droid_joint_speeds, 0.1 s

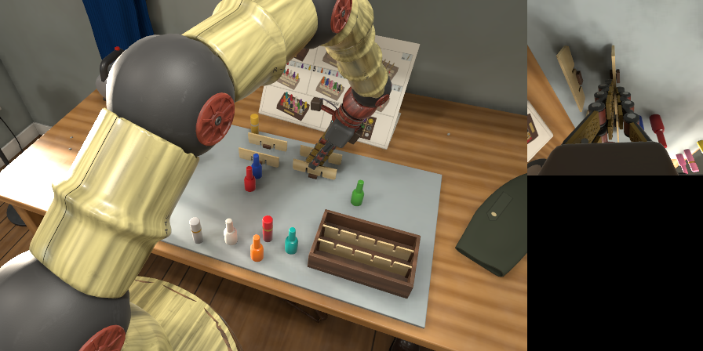R joints 9 53 23 62 28 50 55, 728 -9 65, -3 37 -93, -99 -10 -1, 3. Torso joints 316. Base. Camera -22 -247 820, 61 32 -72, 45 -89 -1

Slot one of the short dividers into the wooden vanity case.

[0.03, -0.24, -0.02, 0.14, -0.05, 0.12, 0.05, 1.00, 0.000, 0.000, 0.000, 0.00]
